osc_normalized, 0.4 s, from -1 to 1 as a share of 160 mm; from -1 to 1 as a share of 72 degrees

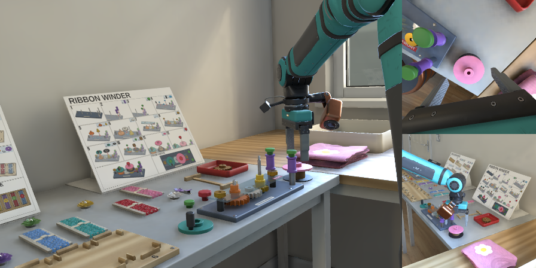R 587 -431 75, 0 0 -100, 81 -59 0, 98. Camera -60 538 311, 72 -68 -15, -69 -72 -6

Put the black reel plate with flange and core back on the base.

[0.001, 0.010, -0.050, 0.000, 0.000, 0.000, -0.78]
